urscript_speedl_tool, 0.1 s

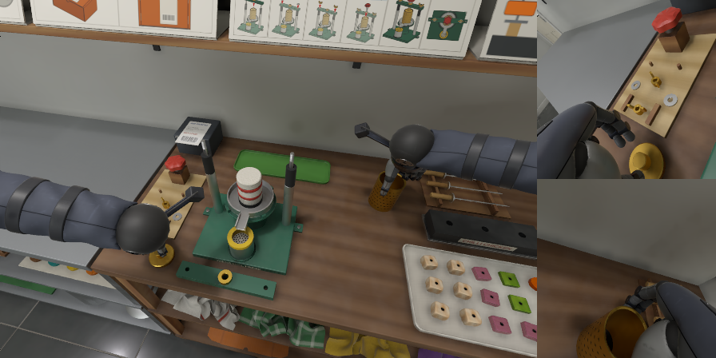R 316 489 447, 0 100 0, 67 0 74, 60, tips 15 9 125, 24 84 125, 7 84 125, -10 41 58, -21 40 53. L -251 517 285, -1 100 0, 74 1 -67, 36, tips 15 -21 124, 24 -72 125, 6 -73 125, -10 -40 66, -21 -39 60. Base. Camera 572, 0 73 68, 100 0 0

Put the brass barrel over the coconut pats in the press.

speedl(in_tool([0.073, -0.063, -0.130, -0.02, 0.02, -0.16]), a=5) # right
rq_move(134) # right
set_thumb([0.000, 0.000, 0.000]) # right
set_index([0.000, 0.000, 0.000]) # right
set_middle([0.000, 0.000, 0.000]) # right
set_ring([0.000, 0.000, 0.000]) # right
set_little([-0.005, 0.010, -0.013]) # right
speedl(in_tool([0.000, 0.000, 0.000, 0.00, 0.00, 0.00]), a=5) # left
rq_move(159) # left
set_thumb([0.000, 0.000, 0.000]) # left
set_index([0.000, 0.000, 0.000]) # left
set_middle([0.000, 0.000, 0.000]) # left
set_ring([0.000, 0.000, 0.000]) # left
set_little([0.000, 0.000, 0.000]) # left
set_base([0.000, 0.000, 0.00])
